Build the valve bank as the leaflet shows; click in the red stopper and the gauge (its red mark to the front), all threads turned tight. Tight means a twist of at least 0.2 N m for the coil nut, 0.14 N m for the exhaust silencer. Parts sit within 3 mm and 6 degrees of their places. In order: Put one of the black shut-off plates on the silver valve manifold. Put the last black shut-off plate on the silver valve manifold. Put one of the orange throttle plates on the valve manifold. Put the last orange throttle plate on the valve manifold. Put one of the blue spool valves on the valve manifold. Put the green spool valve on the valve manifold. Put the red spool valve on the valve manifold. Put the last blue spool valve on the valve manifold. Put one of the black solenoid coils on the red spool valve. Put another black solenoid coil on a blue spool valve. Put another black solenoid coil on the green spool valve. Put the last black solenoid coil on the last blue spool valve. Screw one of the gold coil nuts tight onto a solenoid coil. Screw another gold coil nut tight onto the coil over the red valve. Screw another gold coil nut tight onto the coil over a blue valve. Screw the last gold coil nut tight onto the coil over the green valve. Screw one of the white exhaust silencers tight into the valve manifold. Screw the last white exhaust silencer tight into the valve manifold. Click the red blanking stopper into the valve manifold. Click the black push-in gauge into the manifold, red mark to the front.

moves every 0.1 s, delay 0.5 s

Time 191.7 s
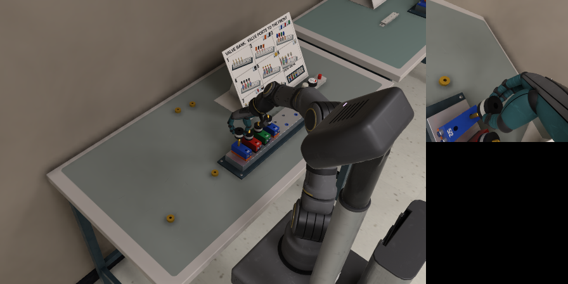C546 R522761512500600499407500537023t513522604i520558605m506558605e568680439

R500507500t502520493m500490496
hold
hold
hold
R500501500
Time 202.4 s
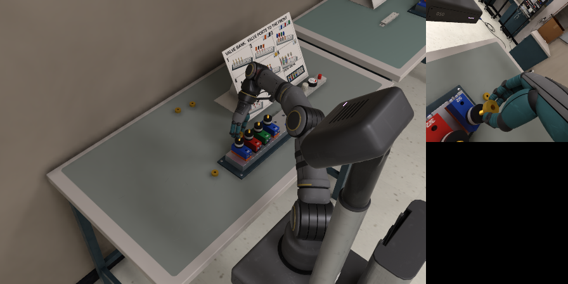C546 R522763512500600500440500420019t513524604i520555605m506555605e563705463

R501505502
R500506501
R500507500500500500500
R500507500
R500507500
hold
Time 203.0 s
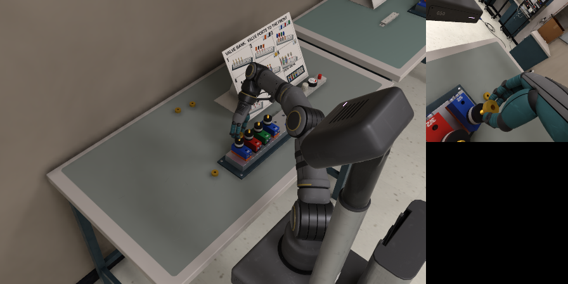C546 R522764512500600500441500419019t513524604i520555605m506555605e563706463

hold
hold
R500500499500521500500
R499500499500543500500
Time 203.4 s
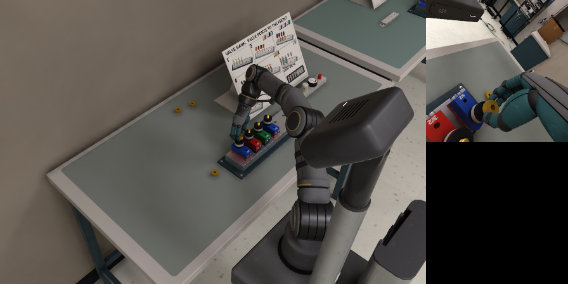C546 R522766513500600500441500419019t513524604i520555605m506555605e563706464

R499500498500560500500
R499500499500566500500
R499500499500567500500m499493498
R499500500500567500500t502515496i499495499
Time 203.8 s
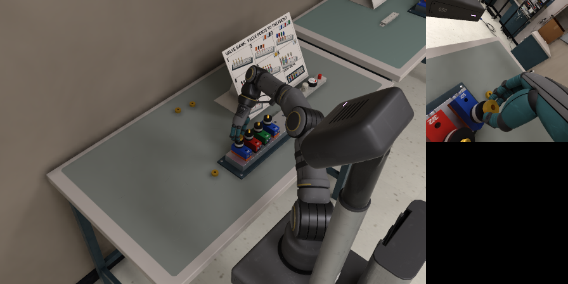C546 R522767512500600500438500422019t513524604i520555605m506555605e564706463

R499500500500567500500t503517494i499494498m499492497
R499500500500567500500t503518494
R500500500500565500500t503519494i499493498m500491497
R500500500500563500500
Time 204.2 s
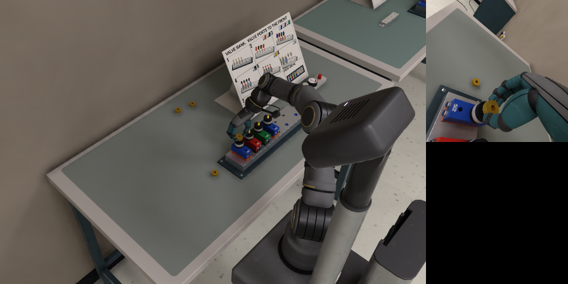C546 R522767512500600500402500481019t512523604i520554605m506555605e571691452

R500500500501556500500
R500500501501548500500
R499500501501541500500
R499500501501534500500e466499484
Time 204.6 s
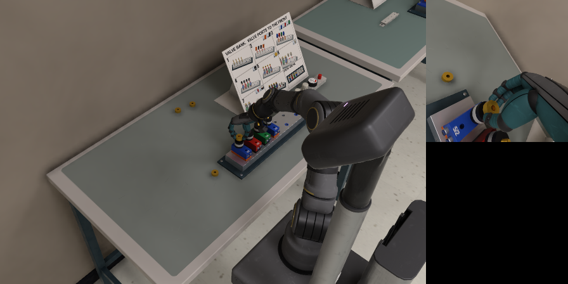C546 R522767512501600499416501554018t512524604i520554605m505555605e568679438

R499499501501522499500
hold
hold
Rt502513496i499494498m499492497
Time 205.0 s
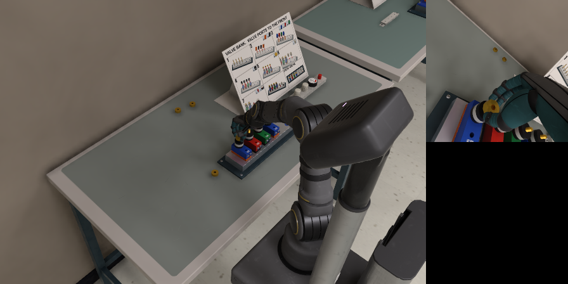C546 R522767512500600499461500592018t513525604i520555605m505555605e556675429

Rt501512496
hold
Rt501512497
hold
